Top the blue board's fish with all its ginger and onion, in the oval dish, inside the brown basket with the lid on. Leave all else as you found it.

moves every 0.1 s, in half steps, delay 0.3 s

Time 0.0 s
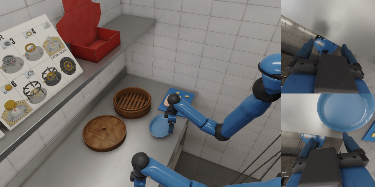C540 R546760478500600500511500599094e610726437 L497751372500600500511500599094e568709340

hold
R495502491501506502500
R488504479501514504500
R480508463501522502500
R471510451499530498500
R469512445499534498500
R467512444499536498500
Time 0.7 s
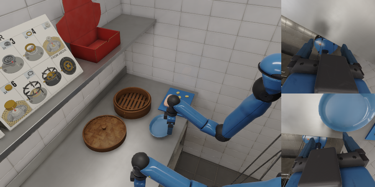C540 R543761472499600501524500597094e611726436 L497751372500600500511500599094e568709340

R468512442497536499500
R467512444498536501500
R467512444501536502500
R468512443501536502500
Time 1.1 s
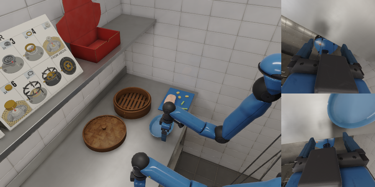C540 R535764460500600500549500587094e608726433 L497751372500600500511500599094e568709340

R468512443498536501500
R467512444498536501500
R467512444500534500500
R467512444500534500500
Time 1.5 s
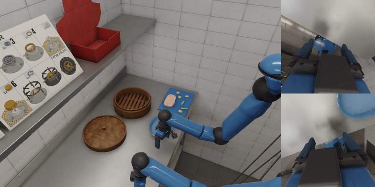C540 R529767449500600500569500572094e605725430 L497751372500600500511500599094e568709340

R467512444498536501500
R468512443499536503500
R469510445501536502500
R470512447500534500500
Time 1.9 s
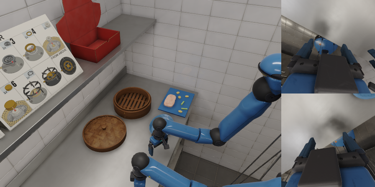C540 R522770436501600500586499551094e600723427 L497751372500600500511500599094e568709340

R473510455498528501500
R481506466498520501500
R489502481500512500500
hold
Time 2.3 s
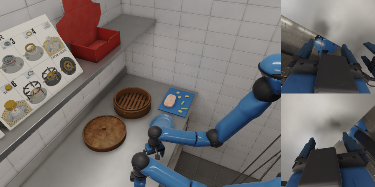C540 R515772425500600500596500528094e594721424 L497751372500600500511500599094e568709340

hold
hold
hold
B500499499
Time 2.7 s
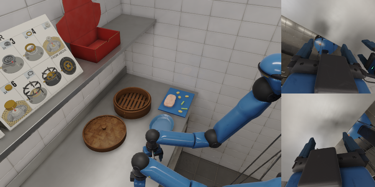C540 R513773422500600500597500523094e593720423 L497751372500600500511500599094e568709340

B503495494
B508488484
B512480474
B516472464
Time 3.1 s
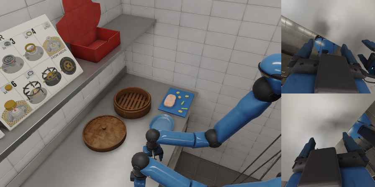C540 R514772425500600501598500522094e593720424 L497751375500600501512499599094e568709341

B520465455
B523459448
B525454442
B527451437
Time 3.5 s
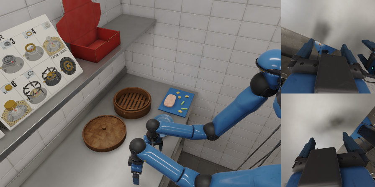C540 R515773450500600501599500512094e594720442 L493751401500600501522499598094e560709362

B527449435
B527448434
B527449434
B527451437
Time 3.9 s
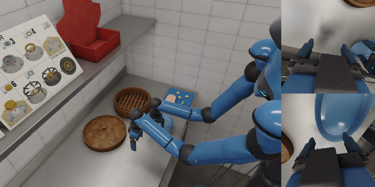C540 R524773497501600500600499493094e601720473 L493751453500600500540500592094e552709401

B525454442
B522460448
B519466455
B516473464
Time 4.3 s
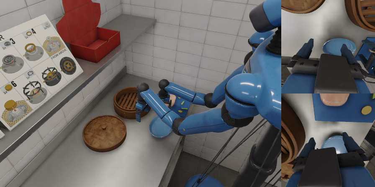C540 R543773542500600500597499474094e613720504 L505751505500600500557500582094e552709442

R499496492 B512480474
B508488483
hold
hold
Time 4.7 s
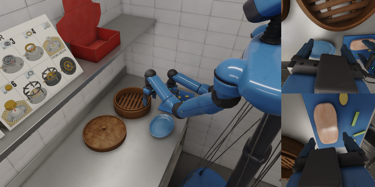C540 R559773566500600499593500463094e624720520 L516751534500600500566500575094e556709466

hold
hold
hold
hold
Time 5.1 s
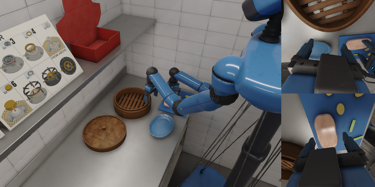C540 R560773567500600500592500462094e625720521 L517751536500600500567500574094e556709468

hold
hold
hold
L497500492
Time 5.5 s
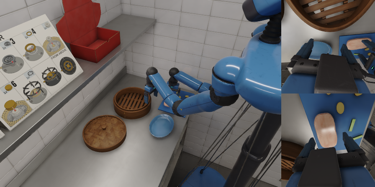C540 R560773568500600500592500462094e625720521 L517751537500600500567500574094e556709468

R496498501 L487502471500496500500
R492498507 L475504445500490500500
R494498507500498500500 L465508423501488502500
L457510412501486502500
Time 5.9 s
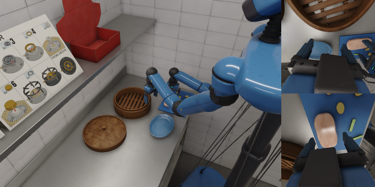C540 R559773568500600500592500462094e624720522 L516751533500600500566500575094e556710467

L455510406501484502500
L456510405501484502500
L456510405498486501500
L456510405498486501500
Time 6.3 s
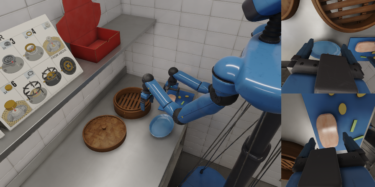C540 R559773569500600500593500463094e623720522 L507753515499600501558500582094e556717455

L455510408499484503500
L455510408499484503500
L457508407501486502500
L456508405501486502500
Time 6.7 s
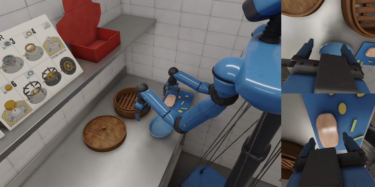C540 R559773569500600500593500463094e623720522 L497755494498600501548500588094e556721444

L455510406499484503500
L455510408499484503500
L457510407500486500500
L457508407501486502500
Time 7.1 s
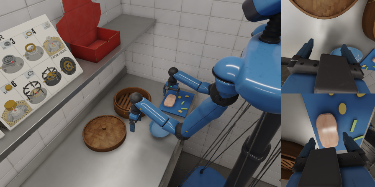C540 R559773568500600500593500463094e623720522 L486758471496600501536500593094e555723435

L456508410501486502500
L460508415499486503500
L469506433499488503500
L479504454500492500500
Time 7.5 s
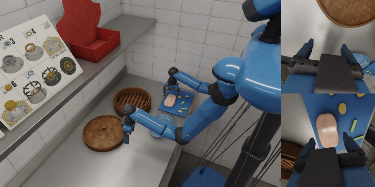C540 R559773569500600500593500463094e623720522 L477760453496600502527500596094e553723428

L490502478
L498500494
hold
hold
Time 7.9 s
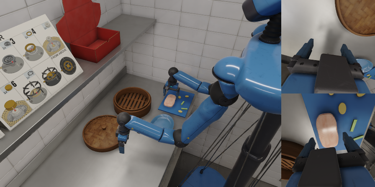C540 R559773568500600500593500463094e623720522 L472761442495600502521499598094e551722425

hold
L500500500
R499510496
R497532492500502500500
R497546491
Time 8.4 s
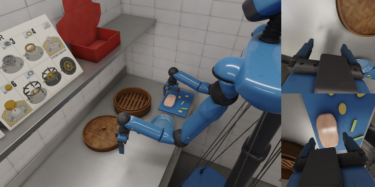C540 R559773569500600500593500463094e623720522 L472761442495600501521500598094e551722425

R498548494
R499542498
R502530499
R502518499
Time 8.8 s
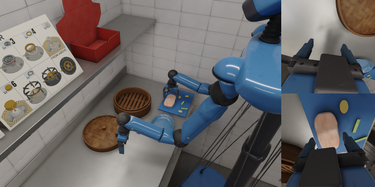C540 R558780567501600500592499462094e623720522 L472761442495600501521500598094e551722425

hold
R502506499500500500468
hold
hold
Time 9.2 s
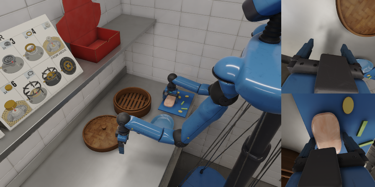C540 R558785567500600500592500462093e623720522 L472761442495600501521500598094e551722425

hold
hold
hold
R500506500
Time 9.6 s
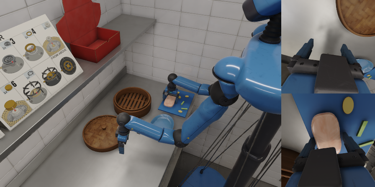C540 R558785567500600500592500462076e623720522 L472761442495600501521500598094e551722425

hold
hold
hold
R500484500
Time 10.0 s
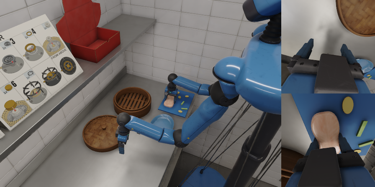C540 R558785567500600500592500462064e624720522 L472761442495600501521500598094e551722425

R500460500
R498434501
R497422492
R487430460500502500500
R477448427
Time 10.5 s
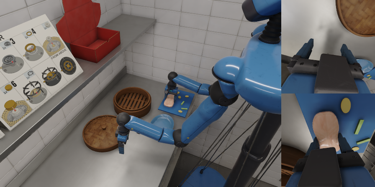C540 R558777567500600500592500462063e624720521 L472761442495600501521500598094e551723425

R470468407499502498500
R465482400
R464490398500502500500
R466492397500504500500
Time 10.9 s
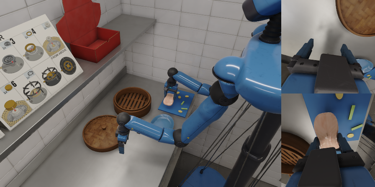C540 R554766553500600500592500461063e623721516 L472761442495600501521500598094e551722425

R466496397
R466498397498502501500
R466498397498502501500
R465498400
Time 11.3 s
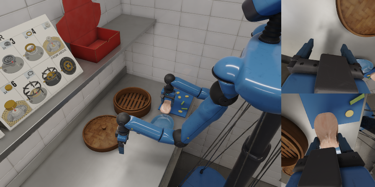C540 R546764530501600501591500459063e621721509 L472761442495600501521500598094e551722425

R469498411498502501500
R475498426
R482498445
R489498464500502500500
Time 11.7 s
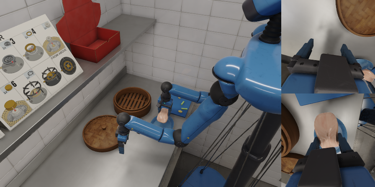C540 R538765509501600500591499457063e617720502 L472761442495600501521500598094e551722425

R496498482
hold
R500498500
R500498500
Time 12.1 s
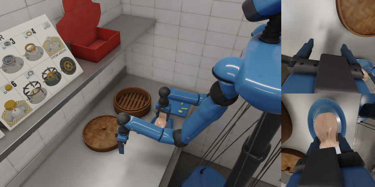C540 R536764500501600500590499456063e614719499 L472761442495600501521500598094e551722425

R500502500
R499516498
R499530498500502500500
R499538498
R500540500
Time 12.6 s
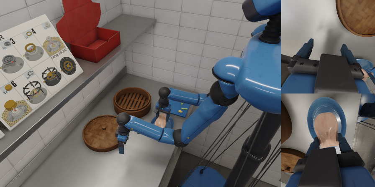C540 R535766500501600500590499456063e614719499 L472761442495600501521500598094e551722425

R500540500
R500540500
R500538500
R502536499
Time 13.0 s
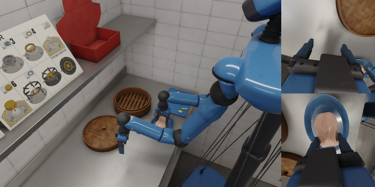C540 R535775500501600500590499456063e614719499 L472761442495600501521500598094e551722425

R502530499
R502524499501500502525
R500514500
R500504500500500500500
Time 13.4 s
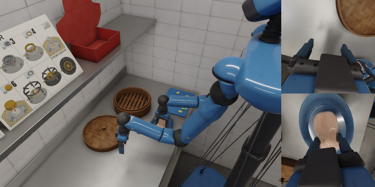C540 R535783500501600500590499456063e614719499 L472761442495600501521500598094e551722425

hold
hold
hold
hold
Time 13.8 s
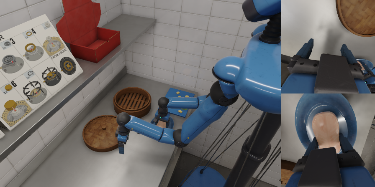C540 R535785500500600500590500456084e614719499 L472761442495600501521500598094e551722425

hold
R502476499
R504454505500500500460
R512450527500502500460
R524460553500506500460
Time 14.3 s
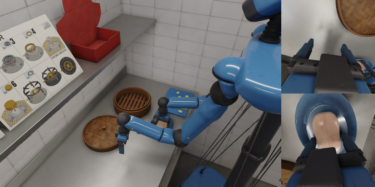C540 R535783500500600500590500456088e615719499 L472761442495600501521500598094e551722425

R535476577500508500500
R542490591499508498460
R546498596499508498469
R544498595500508500500
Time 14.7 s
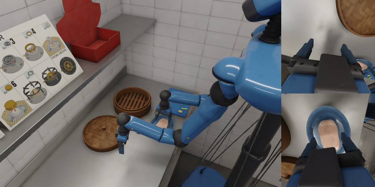C540 R540774510500600500588500452069e619721502 L472761442495600501521500598094e551722425

R544498595502508499500
R544498595502508499500
R544496595502508499500
R544496595502508499500
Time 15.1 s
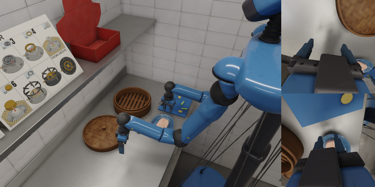C540 R551774534500600499584500447038e625723508 L472761442495600501521500598094e551722425

R544498595500508500500
R544498595500508500500
R544496595502508499500
R544496595502508499500
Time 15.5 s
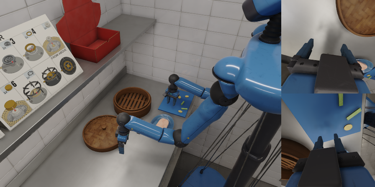C540 R559773553500600499581500442038e629723514 L472761442495600501521500598094e551722425

R544498595502508499500
R544498595502508499500
R543496593500508500500
R540496585500508500500
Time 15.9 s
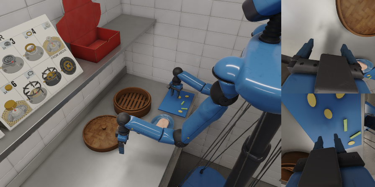C540 R570773577500600500577500436038e629722522 L472761442495600501521500598094e551722425

R531498567
R522498547502504499500
R511496524
R504498505
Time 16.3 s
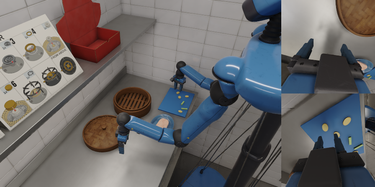C540 R578773594500600499574500433038e629718532 L472761442495600501521500598094e551722425

hold
hold
R498520494500502500500
R495542491500504500500
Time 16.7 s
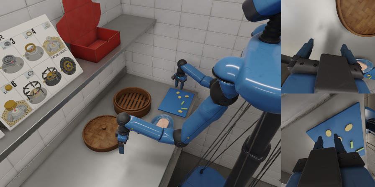C540 R579772595500600500573500432038e629718533 L472761442495600501521500598094e551722425

R495550493500504500500
R499546496
R501536497
R502524499
